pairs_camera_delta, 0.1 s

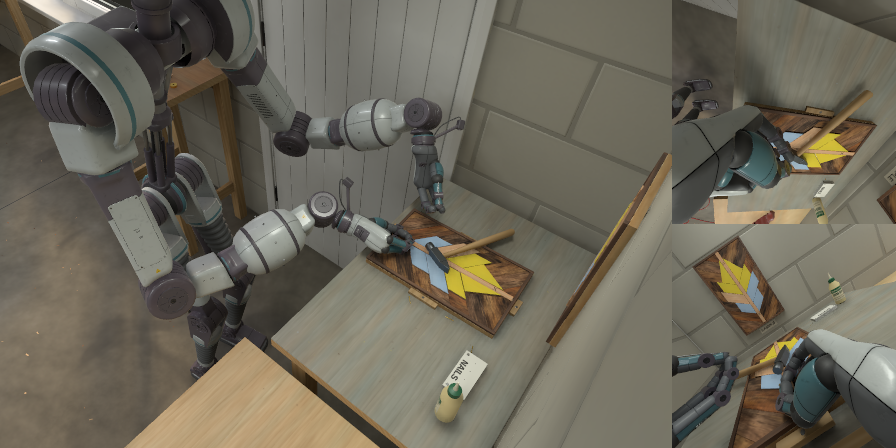R 201 38 1358, 87 9 49, 33 62 -71, 0, tips 26 51 133, 28 65 136, 9 56 81. L 270 -50 1317, 12 82 -56, 11 -58 -81, 0, tips 22 -52 151, 34 -68 154, 8 -64 154. Base. Camera 1897, 3 -69 -73

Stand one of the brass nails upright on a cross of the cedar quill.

R: position x=+0 y=+3 z=+3 rotation rx=-1.1 ry=-0.3 rz=-0.5 thumb thumb_x=-1 thumb_y=+2 thumb_z=-1 index index_x=+0 index_y=-4 index_z=-2 middle middle_x=+0 middle_y=+0 middle_z=+0 | L: position x=+0 y=+0 z=+1 thumb thumb_x=+1 thumb_y=-13 thumb_z=-4 index index_x=-1 index_y=+7 index_z=-2 middle middle_x=+0 middle_y=+6 middle_z=-2 | base forward=+0 left=+0 turn_left=+0.0
